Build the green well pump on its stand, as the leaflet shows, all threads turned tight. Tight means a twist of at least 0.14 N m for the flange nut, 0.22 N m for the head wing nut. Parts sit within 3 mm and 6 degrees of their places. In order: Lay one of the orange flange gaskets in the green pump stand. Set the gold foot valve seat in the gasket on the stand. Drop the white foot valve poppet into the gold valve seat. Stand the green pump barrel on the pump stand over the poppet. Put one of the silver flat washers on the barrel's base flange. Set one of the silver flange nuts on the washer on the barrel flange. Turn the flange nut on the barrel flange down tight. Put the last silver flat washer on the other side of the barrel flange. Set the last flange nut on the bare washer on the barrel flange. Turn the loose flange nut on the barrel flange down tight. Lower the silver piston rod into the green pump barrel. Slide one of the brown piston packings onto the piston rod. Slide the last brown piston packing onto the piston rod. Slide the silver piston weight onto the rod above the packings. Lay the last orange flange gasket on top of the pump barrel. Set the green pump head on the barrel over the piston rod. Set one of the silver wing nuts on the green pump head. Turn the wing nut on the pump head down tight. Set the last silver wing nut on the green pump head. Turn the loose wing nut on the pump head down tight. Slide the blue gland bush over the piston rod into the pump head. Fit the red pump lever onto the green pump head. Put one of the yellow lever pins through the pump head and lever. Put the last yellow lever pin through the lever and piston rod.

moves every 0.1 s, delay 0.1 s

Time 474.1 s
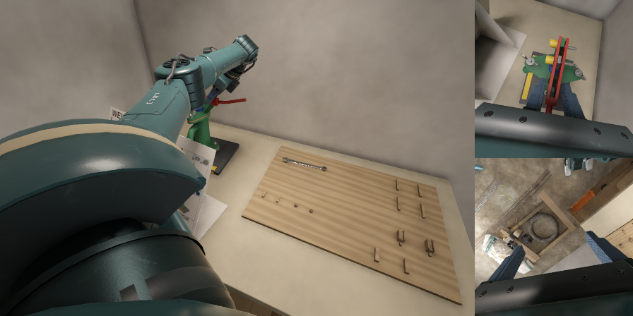C539 R622547199500600500441500581110e583500136 L474590436447582523539499592030e471543355 E554540

hold
hold
hold
hold
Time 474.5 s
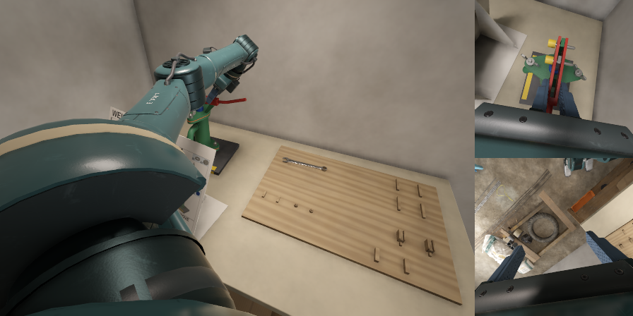C539 R622547199500600500441500581110e583500136 L474590436447582523539499592018e471543355 E554540

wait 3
L499500500
L499500500500500500510
L499500500500500500507
hold
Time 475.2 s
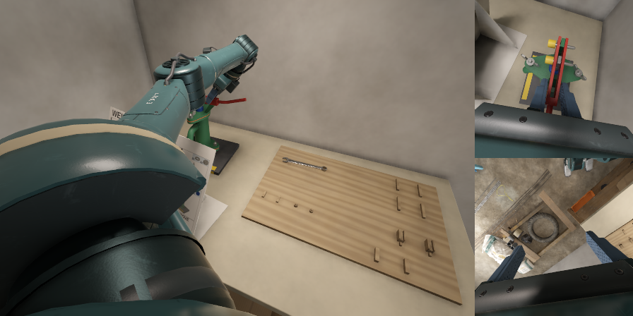C539 R622547199500600500441500581110e583500136 L474590436447582523539499592025e471543355 E554540

hold
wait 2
L500488500
L500476500500502500500
L496474501500510500500
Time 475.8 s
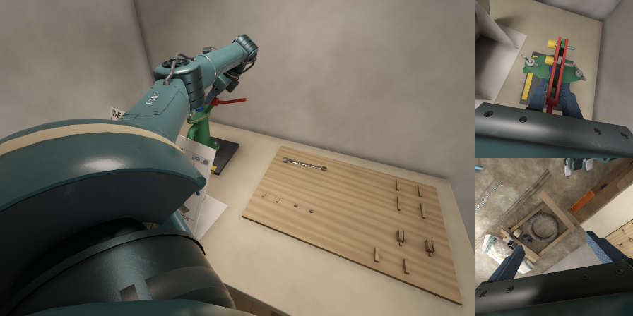C539 R622547199500600500441500581110e583500135 L474587436447582523539499592025e470541355 E554540

L491480500499519499500
L487489500499527498500
L486496499498532498500
L486500499498533499500
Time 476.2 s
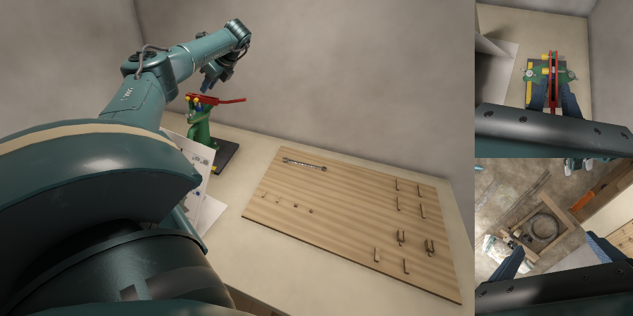C539 R623547199500600500441500581110e583500136 L470579436458582537565499576025e449540352 E554540

L487500499498533499500
L487500498498533499500
L487501497498533499500
L487501497498533499500
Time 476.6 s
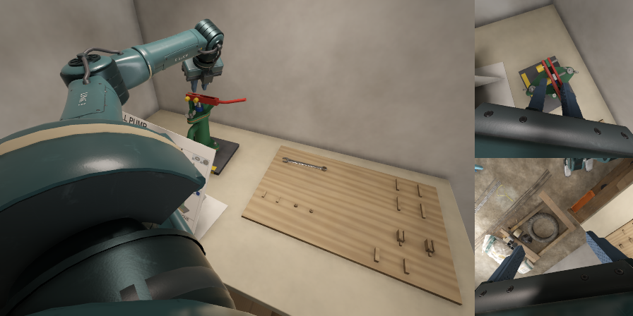C539 R623547199500600500441500581110e583500136 L464579435480584551593500537025e431539344 E554540

L487502496498533499500
L488503496497533500500
L487506496497533500500
L487513496498531500500
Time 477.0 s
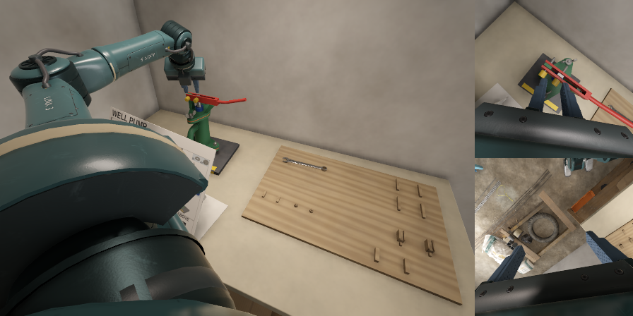C539 R622547199500600500441500581110e583500136 L459580433506586552600499490025e421537337 E554540

L489520496499526500500
L495524499499516501500
L499522502
L502515501
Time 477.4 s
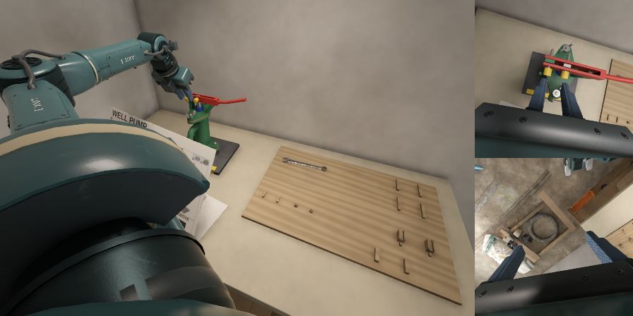C539 R623547199500600500441500581110e583500136 L456588433520586546592499461025e420537336 E554540

L501505500500500500500
hold
hold
hold
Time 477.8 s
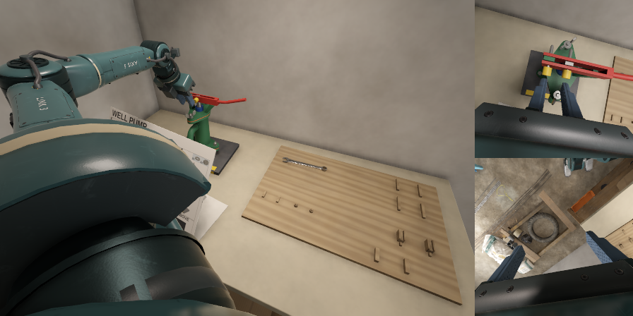C539 R622547199500600500441500581110e583500136 L456590433520586546592499461025e419537336 E554540

hold
hold
hold
L501500501
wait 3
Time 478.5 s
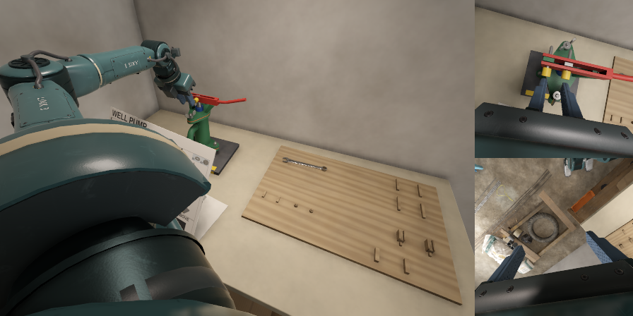C539 R622547199500600500441500581110e583500136 L456590433520586546592499461025e420537337 E554540

hold
L500501501
L500501502
L501501503
hold
L501500502
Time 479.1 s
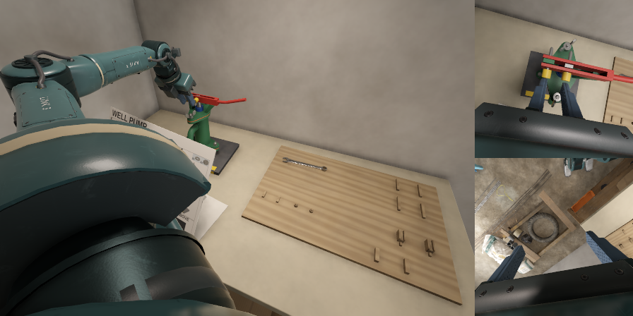C539 R622547199500600500441500581110e583500136 L456591434520586546592499461025e421537337 E554540

hold
L501500501
L500500501
hold
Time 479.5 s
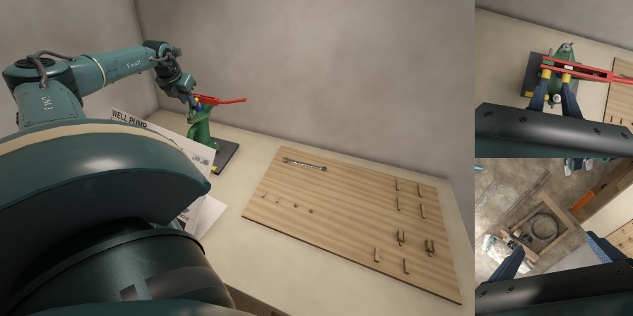C539 R622547199500600500441500581110e583500136 L456591434520586546592499461025e421538338 E554540

hold
hold
L497492492e490501493
L493484483e482500486
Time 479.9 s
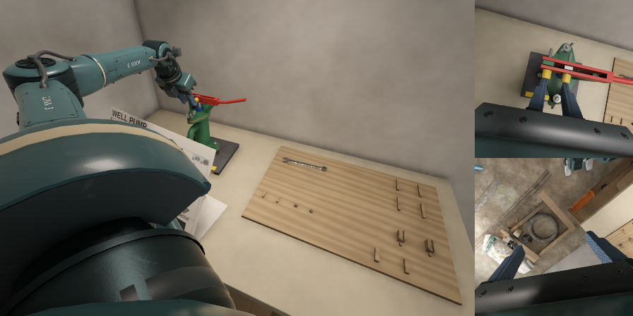C539 R622547199500600500441500581110e583500135 L456590433520586546592499461025e420537337 E554540

L489474476
L487468471500500499525
L484470465
L482477460
